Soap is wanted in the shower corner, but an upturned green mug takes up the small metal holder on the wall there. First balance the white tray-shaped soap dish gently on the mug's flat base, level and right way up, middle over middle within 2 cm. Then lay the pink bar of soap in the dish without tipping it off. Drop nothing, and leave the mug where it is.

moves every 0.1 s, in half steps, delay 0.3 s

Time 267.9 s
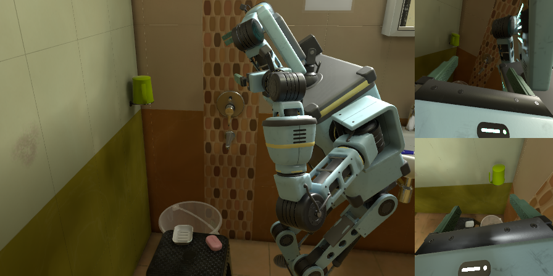C524 R513559652413549497494495600110e532544583 L531563506477507597597489523110e554633432

hold
R498510500500498498500
R494524501501496496500
R488548502501492494500
R483572503503486490500
R477592505504482486500
R475602504504480484500
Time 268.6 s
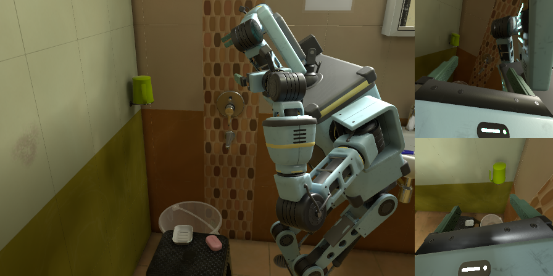C524 R512564652415552494490495599110e530545584 L531563506478507597597489523110e554633432

R473606502504478486500
R474606500504478486500e462530524
R474608498506476487500e477518521
R474604498506476487500e483514520
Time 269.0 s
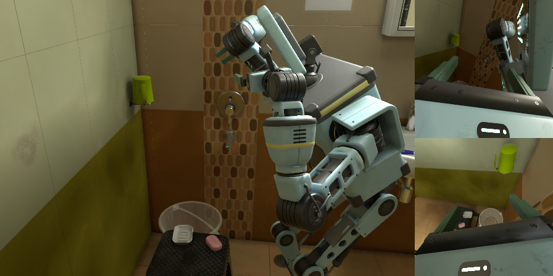C524 R506585653422560484475494597110e522551589 L531563506477507597597489523110e554633432

R473604494506474489500e472526522
R471604491506474489500e462542523
R469604489505474491500
R470604487505470491497
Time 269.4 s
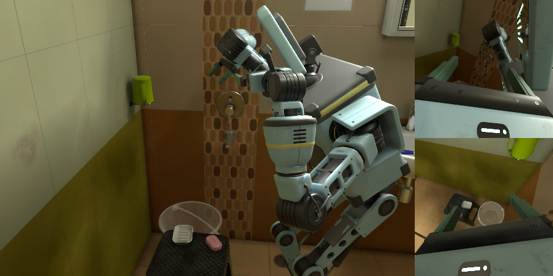C524 R500611652433568472455493589110e516556594 L531563506477507597597489523110e554633432

R470602483505470493500e475538520
R469600477503468492500e483526518
R470596471503468494500e478538511
R469596467503466494500e471556502
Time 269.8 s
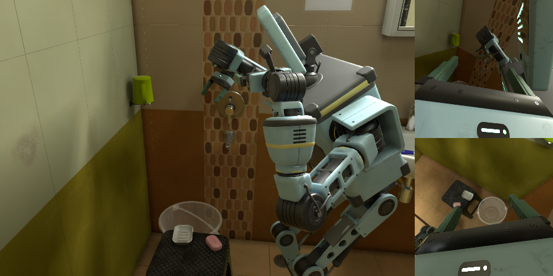C524 R493634649445573460436493577107e509566598 L531563506477507597597489523110e554633432

R468596461501466496500e472562498
R469592455499466496500e477560492
R469588449496466497500
R470584443496468497500
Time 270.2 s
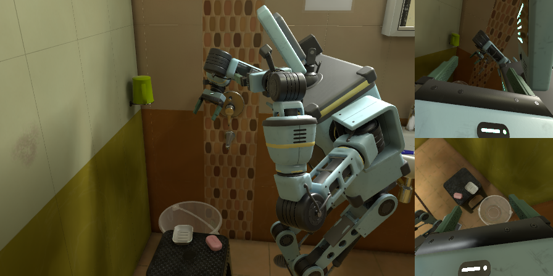C524 R487652642457575450421495561107e503576600 L531563506478507597597489523110e554633432

R471584437496468497500
R474580433496470497500
R476578432496474499500
R476576430496476499500
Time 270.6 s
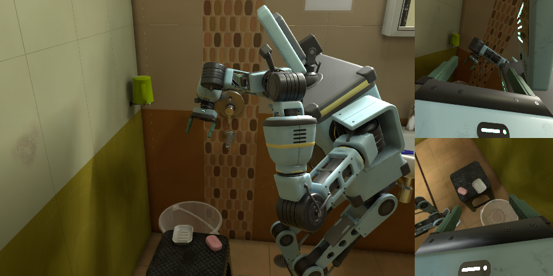C524 R480672628475575438407499536107e500589597 L531563506478507597597489523110e554633432

R476576430496478499500
R479578428496480499500
R481578428496484499500e507566467
R481578428496486499500e512568463
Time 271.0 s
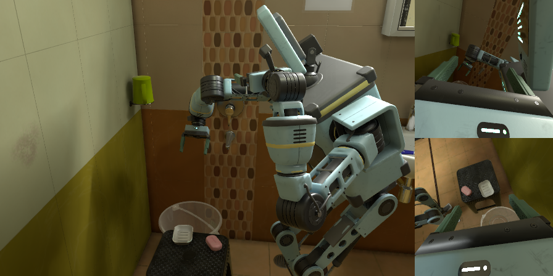C524 R475687615486573433402500521107e499601591 L531563506478507597597489523110e554633432

R483578429498488500500e516574464
R482578431500490500500e519570467
R484582433500492500500
R482582432500492502500e521566483
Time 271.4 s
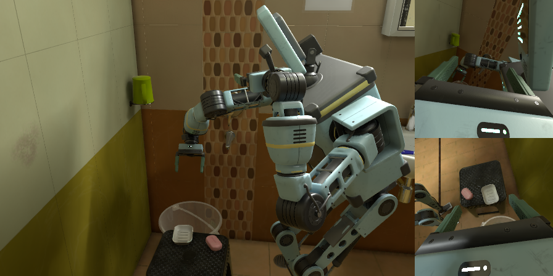C524 R471704600494571430400501510107e501616584 L531563506477507597597489523110e554633432

R483580437502494502500e525568482
R486576443502496502500
R489562454502498502500
R492542471502498502500
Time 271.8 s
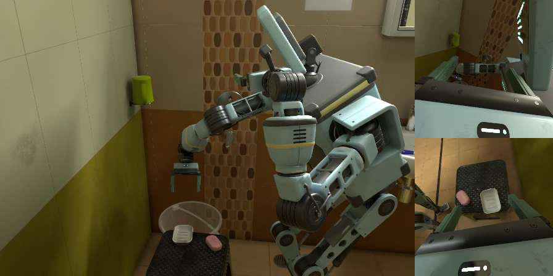C524 R467724584499571430400501503107e506630580 L531563506478507597597489523110e554633432

R496522485
R497508495
hold
hold
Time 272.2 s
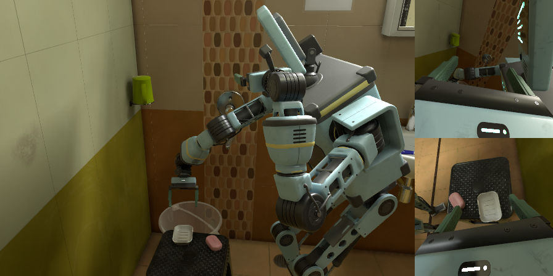C524 R466731578499572430400500501107e508637580 L531563506478507597597489523110e554633432

hold
R502506500 L500506500e505502493
R504522501e507530491 L498520500e515510480
R504538501500500498500e512556486 L496536499e520522473
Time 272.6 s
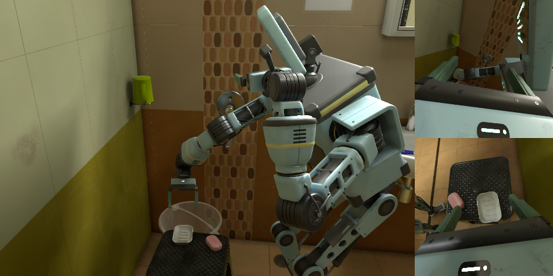C524 R466732578499572431400500502107e508638580 L531563506478507597597489523110e554633432

R502550500e514570488 L496548497500500498500e521534471
R500554500e512570490 L498552498e520540475
R500548500e510562489 L500548500e513540480
R498540500e506554489 L502542500e508536485
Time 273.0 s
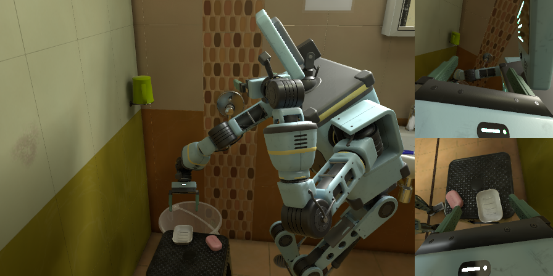C524 R466739578500572431400501501107e511648579 L530570506478507597597488523110e558637427

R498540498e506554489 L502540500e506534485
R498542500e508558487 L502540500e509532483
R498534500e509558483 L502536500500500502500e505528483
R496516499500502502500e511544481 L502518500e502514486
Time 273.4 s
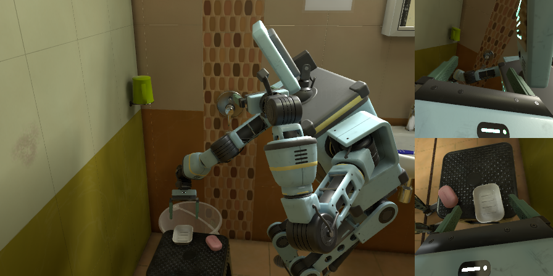C524 R466749578500572431400501501107e512661577 L530580506478507597597488523110e560645424

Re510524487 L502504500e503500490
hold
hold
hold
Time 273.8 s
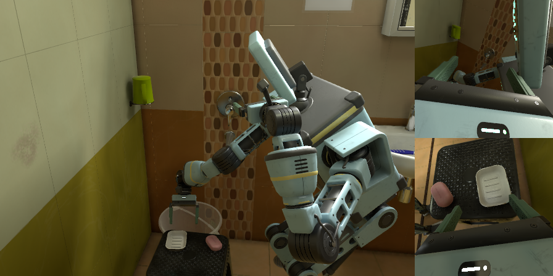C524 R465753578498572431400500502107e514670573 L531585506478507597597489523110e561648420

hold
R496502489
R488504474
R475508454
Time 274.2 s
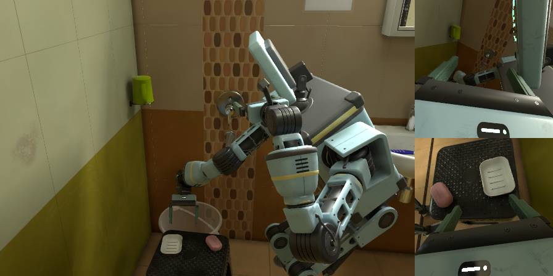C524 R466753578498572431400500502107e514670573 L531585506478507597597489523110e561648420

R465512438
R461516425
R461520423
R471530441
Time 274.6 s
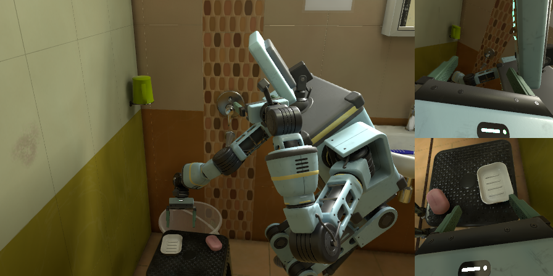C524 R460755567499572431400500502107e514670573 L531585506478507597597489523110e561648420

R483538465
R495536481
R498526490500500502500
R500514498
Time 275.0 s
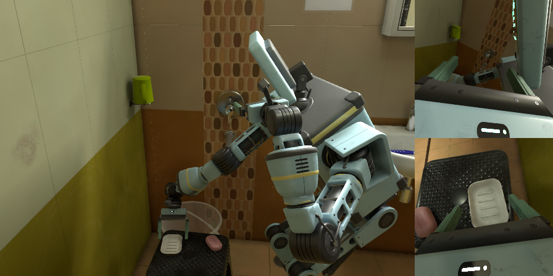C524 R454762556499572431400500502107e514673579 L531585506478507597597489523110e561648420

R500506500
hold
R500500500500500500497
hold
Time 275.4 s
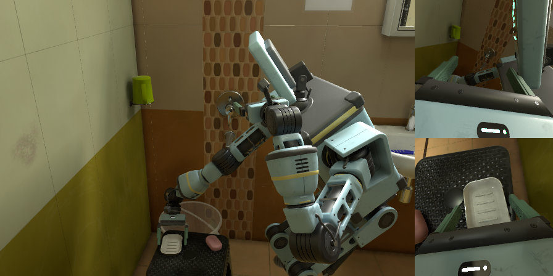C524 R454765555499572431400500502107e514676583 L531585506478507597597489523110e561648420

R500500500500500500497
R500500500500500500497
R500500500500500500497
R500500500500500500497
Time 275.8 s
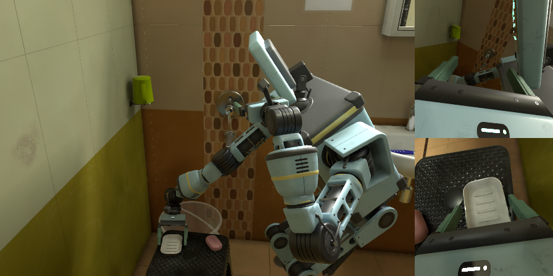C524 R454765555499572431400500502101e514676583 L531585506478507597597489523110e561648420

R500500500500500500497
R500500500500500500497
R500500500500500500497
R500500500500500500497
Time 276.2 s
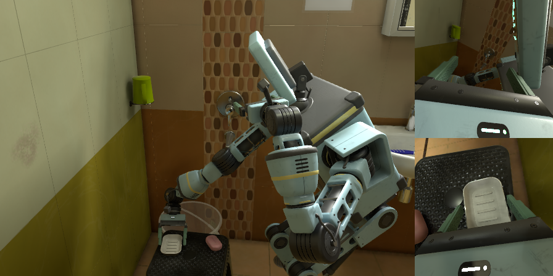C524 R454765555499572431400500502095e514676583 L531585506478507597597489523110e561648420

R500500500500500500497
R500500500500500500497
R500500500500500500497
hold
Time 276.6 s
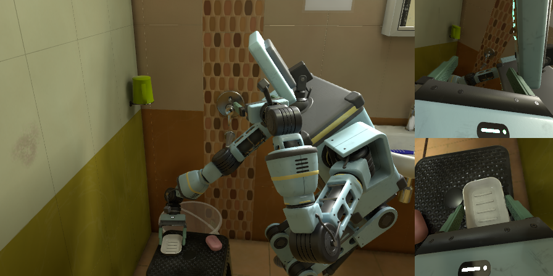C524 R454765555498572431400500502090e514676583 L531585506478507597597489523110e561648420

R500500500500500500497
R500500500500500500497
R500500500500500500497
R500500500500500500497
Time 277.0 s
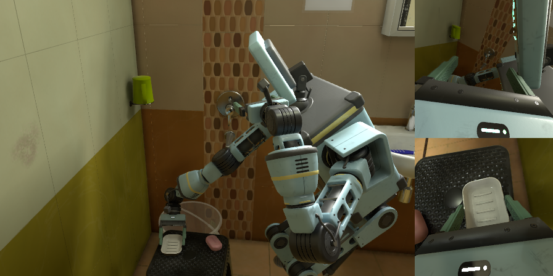C524 R454765555498572431400500502090e514676583 L531585506478507597597489523110e561648420

R500500500500500500497
R500500500500500500497
R500490500500500500497e499492506 L502492500e505490497
R498476500500500500497e503480509 L502476500e509472495
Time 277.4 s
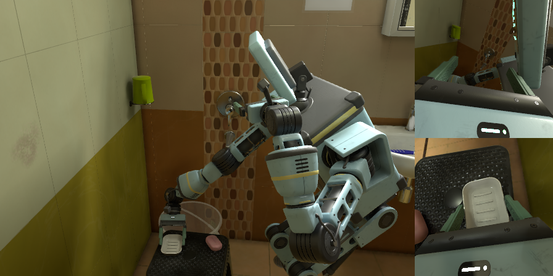C524 R454765555498572431400500502090e514676583 L531585506478507597597489523110e561648420

R496458499500500500497e502466510 L504462501500500502500e511456496
R500448500500500500497e504458501 L502452500e509448497
R498442500500500502497e505450495 L500446500e506442499
R500448498500500500497e504454501 L500450500e506448499
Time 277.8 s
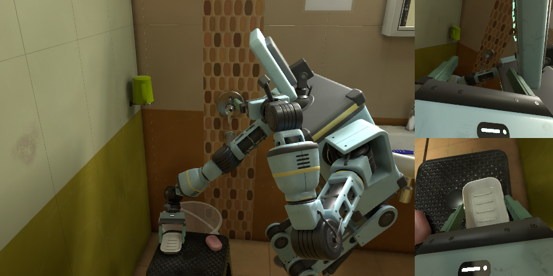C524 R454760555499572431400500502090e514672584 L531580506478507597597489523110e562643420

R500452500500500500497e503458507 L500454500e506452499
R500456502498500500497e502460510 L500456500e506454499
R502462502498500500497e502464510 L500460500e506458499
R500464500500500500497e504466515 L500464500e508462499
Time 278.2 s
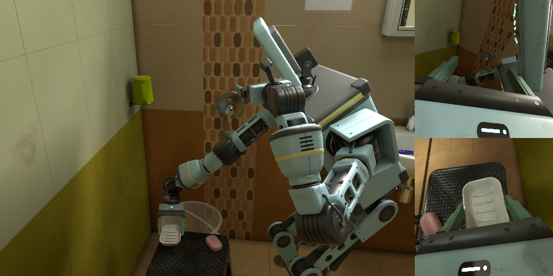C524 R453747555498572431400499502090e515661584 L531568506478507597597489523110e564631420

R500460498500500500497e504462513 L498462500e508460501
R502464500500500500497e503464521 L498466500e510462500
R504478503500500498497e502474543 L498476500e512470498
R504494503500500498497e500490538 L498492500500500498500e510486498
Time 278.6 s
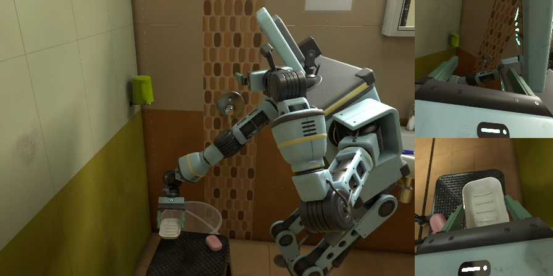C524 R453740555498572430400499502090e516653586 L531561506478507597597489523110e565623420

R504502503e502500516 L498500500
R500500498500500500497e500502498
R498496498500500500497
R500498500500500500497
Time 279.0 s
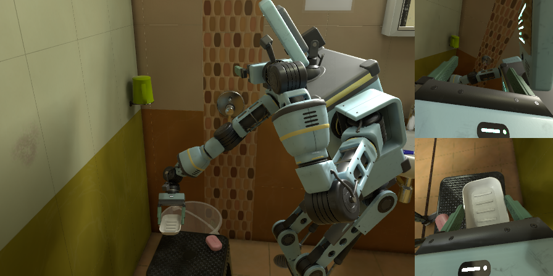C524 R454738555499572431400500502090e516650593 L531558506478507597597488523110e567619419

R498496502500500502497
R493486507500500500497
R485472516500502500500
R475452531500506500497
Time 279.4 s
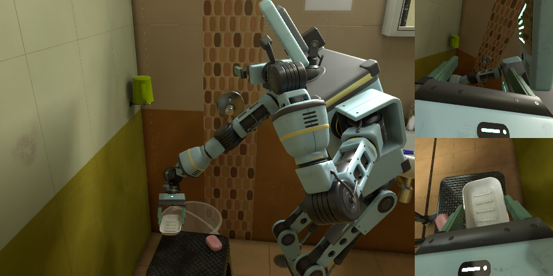C524 R454737555499572431400500502090e516650591 L531558506478507597597488523110e567619419

R466434539500510500497
R458420546500512500497
R458414550500514500497
R458410550500514500497
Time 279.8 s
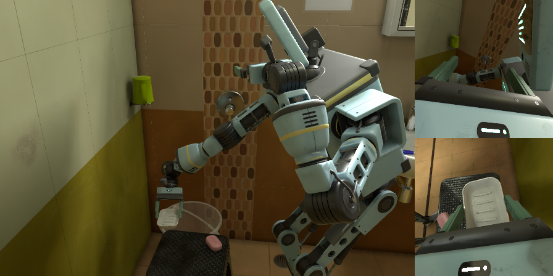C524 R449728561496572431400500506090e514645585 L531558506478507597597489523110e567619419

R457410546500516500497
R457408546500518500497
R459408544500518500497
R459406544500520500500
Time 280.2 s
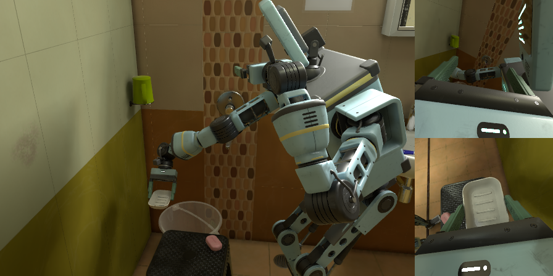C524 R440709572488572432401500517090e510635581 L531558506478507597597489523110e567619419

R459404544500522500500
R461404543500522500497
R461404541500524500500
R461404541500526500500
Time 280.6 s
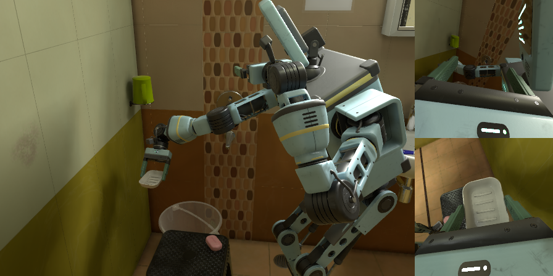C524 R432689581478572434405500532090e507624580 L531558506478507597597489523110e567619419

R463402541500528500500e488442500
R465400543500528500500e492440501
R467402543500530500500e494444501
R469402544500532502500
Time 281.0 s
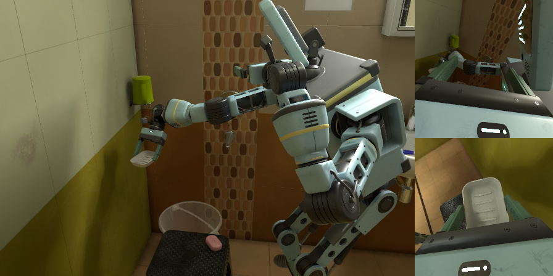C524 R422666591464572441414500552090e504613579 L531558506478507597597489523110e567619419

R471402544500534502500
R473400546500536500500
R475404547500536500500
R481408548500536500500
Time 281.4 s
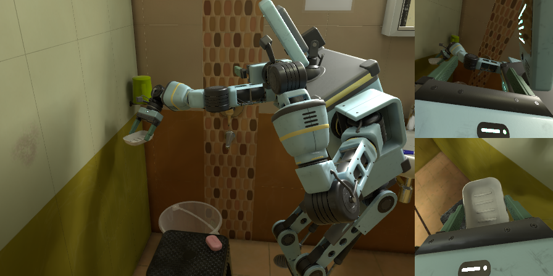C524 R417647599453572449427500568090e504602579 L531558506478507597597489523110e567619419

R485414546500536500500
R487416547500538502500
R489422547502538502500
R493426547502536500500
